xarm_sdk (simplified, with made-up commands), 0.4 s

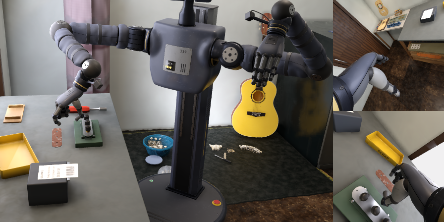R 533 -245 71, 0 1 -100, 86 -50 0, 34, tips 16 14 110, 15 83 116, 6 44 74, -10 40 66, -21 39 59. L 374 410 346, 0 0 -100, -100 0 0, 96, tips 15 12 123, 21 -106 124, 4 -106 125, -13 -107 122, -28 -104 102. Camera 1607 669 740, -83 -39 -40, -45 89 6
right.set_servo_cartesian([533.0, -244.9, 70.8, -179.7, -0.2, 59.8])
right.set_gripper_position(301)
right.move_thumb(15.9, 14.2, 109.6)
right.move_index(15.1, 82.6, 115.7)
right.move_middle(6.1, 43.6, 74.3)
right.move_ring(-9.9, 40.2, 66.3)
right.move_little(-21.2, 39.4, 59.3)
left.set_servo_cartesian([374.2, 410.2, 345.8, 180.0, 0.0, -90.0])
left.set_gripper_position(850)
left.move_thumb(15.0, 12.0, 123.1)
left.move_index(21.1, -105.7, 124.2)
left.move_middle(4.0, -106.2, 125.3)
left.move_ring(-12.6, -106.9, 121.5)
left.move_little(-28.2, -104.4, 102.2)

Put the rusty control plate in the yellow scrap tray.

right.set_servo_cartesian([550.8, -287.2, 40.5, -180.0, -0.1, 43.5])
right.set_gripper_position(247)
right.move_thumb(15.6, 18.9, 108.2)
right.move_index(16.2, 75.3, 109.1)
right.move_middle(6.6, 43.7, 73.1)
right.move_ring(-9.9, 40.2, 65.3)
right.move_little(-20.9, 39.3, 59.3)
left.set_servo_cartesian([374.1, 410.3, 345.7, 180.0, 0.0, -90.0])
